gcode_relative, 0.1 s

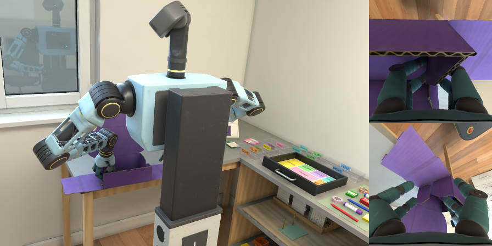R 328 -143 870, 34 35 -87, -76 65 -3, 72, tips 19 -36 119, 19 53 132, -19 34 120, -19 -34 120. L 401 133 801, 25 -2 -97, 7 100 0, 0, tips 18 3 129, 19 -11 128, -19 -7 129, -19 8 129. Base. Camera -885 557 1542, 79 -52 -32, -52 -85 9

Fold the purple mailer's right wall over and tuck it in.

T1 G91 G1 X-6.9 Y-11.8 Z-11.6 A2.8 B-3.0 C-4.5 S67.0
T1 M100 (index) 0.0 -3.7 -0.9
T2 M100 (thumb) 0.0 -1.2 -0.3
